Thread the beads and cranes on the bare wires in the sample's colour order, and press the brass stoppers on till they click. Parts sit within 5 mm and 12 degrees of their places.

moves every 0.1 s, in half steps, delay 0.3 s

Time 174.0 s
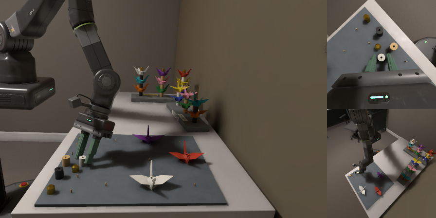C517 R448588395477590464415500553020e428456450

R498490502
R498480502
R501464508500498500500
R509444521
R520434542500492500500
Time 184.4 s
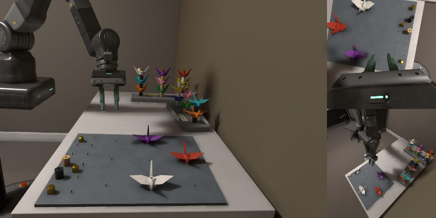C517 R459561429513591460405500469033e413428475

R443520406500530500500
R447522418500524500500
R457524433498516500500
R470524455498508500500
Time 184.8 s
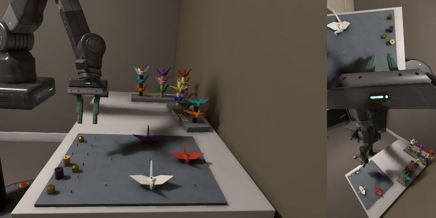C517 R446565408504591458400501492033e412431461

R483520474
R493514489
R496510497
hold
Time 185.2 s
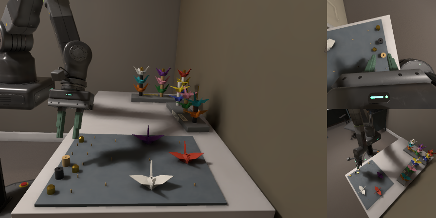C517 R438571395499591458400500502033e410436450

R498500502
hold
hold
hold
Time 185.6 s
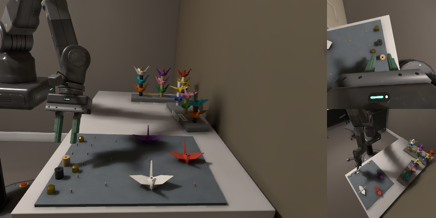C517 R437573394499591458400500502033e411438447

hold
R499498504
R501498506
hold
R498498502
hold
R498500500
R498506500
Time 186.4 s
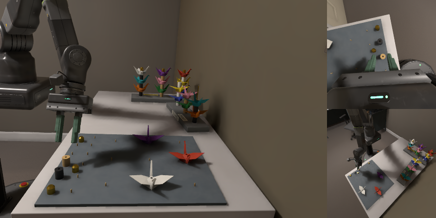C517 R438573394499591458400500502033e411438447

R496514502
R494528503500502500500
R494540503
R496544501
R496538501
